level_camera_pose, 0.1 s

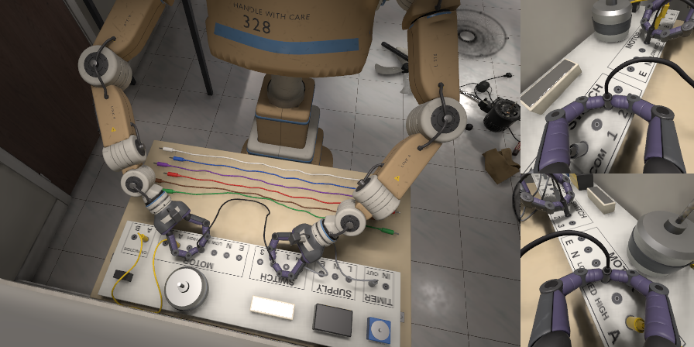R -186 829 204, 57 58 -58, -69 -5 -73, 7, tips 0 -13 130, 0 11 131. L -4 830 168, -75 58 -31, -36 3 93, 7, tips 0 13 130, 0 -11 131. Base. Camera 890, -3 89 45, 100 4 0
R454707301557558442431495427007t500500500i500500500 L499707292425558469464503593007t500500500i500500500 B500500500

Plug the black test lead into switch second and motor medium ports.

R453711302557559443431496428000t500520486i500471477 L500711292425559469464502593000t500480485i500529476
